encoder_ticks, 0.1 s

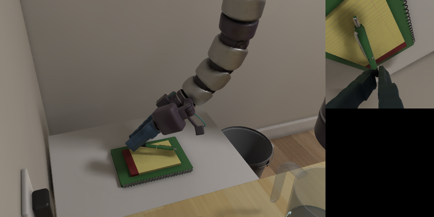R joints 27 25 -11 26 -3 -15 28, 705 -168 661, 74 -10 -67, 35 91 25, 8. Torso joints 144. Camera 878 534 1288, -29 -77 -57, -94 34 2
2350,2327,1920,2340,2014,1876,2364,8,144

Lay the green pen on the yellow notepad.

2368,2335,1913,2331,1982,1877,2364,6,144
